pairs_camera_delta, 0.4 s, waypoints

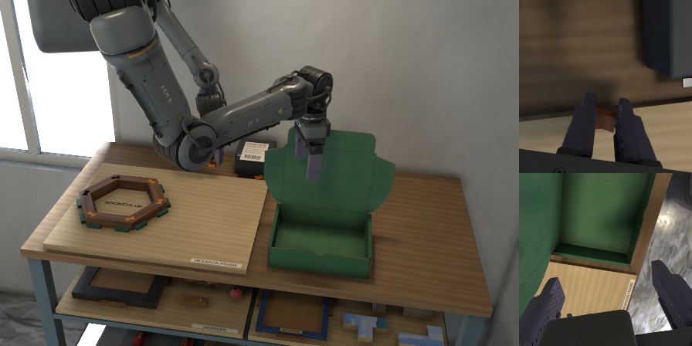R 115 -22 1440, -3 85 53, 21 52 -83, 94. L -139 -41 1852, 3 78 63, 90 26 -36, 23. Base. Camera 1007, 3 -85 -53

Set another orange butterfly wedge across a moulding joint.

R: position x=+0 y=+1 z=-1 rotation rx=-0.1 ry=+0.0 rz=+0.0 | L: position x=-14 y=+14 z=-36 rotation rx=+22.2 ry=-4.4 rz=-12.6 grip=-23 | base forward=+0 left=+0 turn_left=+0.0
